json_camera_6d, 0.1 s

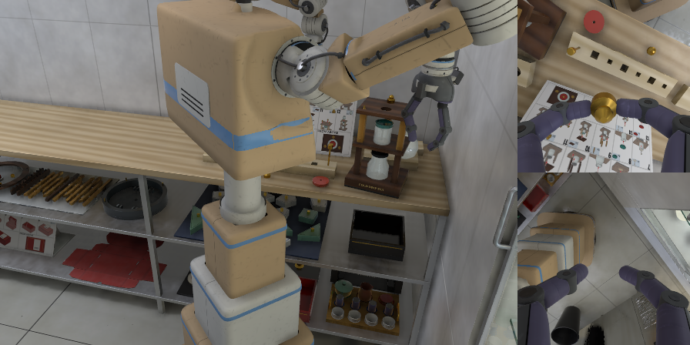R 349 -70 970, 0 87 50, 53 42 -74, 33, tips 0 -25 146, 0 24 147. L 178 -266 1556, 0 87 49, -98 10 -16, 20, tips 0 19 130, 0 -18 130. Base. Camera 838, 0 -87 -49
{"right": {"position": [0.349, -0.070, 0.970], "rotation": [0.849, -0.263, 0.458, 0.528, 0.421, -0.737], "gripper": 0.033, "thumb": [0.000, -0.025, 0.146], "index": [0.000, 0.024, 0.147]}, "left": {"position": [0.178, -0.266, 1.556], "rotation": [0.189, 0.482, -0.855, -0.982, 0.097, -0.162], "gripper": 0.020, "thumb": [0.000, 0.019, 0.130], "index": [0.000, -0.018, 0.130]}, "base": [0.000, 0.000, 0.000]}

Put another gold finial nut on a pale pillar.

{"right": {"position": [0.349, -0.070, 0.969], "rotation": [0.849, -0.262, 0.458, 0.528, 0.421, -0.737], "gripper": 0.033, "thumb": [0.000, -0.026, 0.146], "index": [0.000, 0.024, 0.147]}, "left": {"position": [0.183, -0.283, 1.550], "rotation": [0.440, 0.440, -0.783, -0.898, 0.216, -0.383], "gripper": 0.006, "thumb": [0.000, 0.015, 0.128], "index": [0.000, -0.010, 0.127]}, "base": [0.000, 0.000, 0.000]}
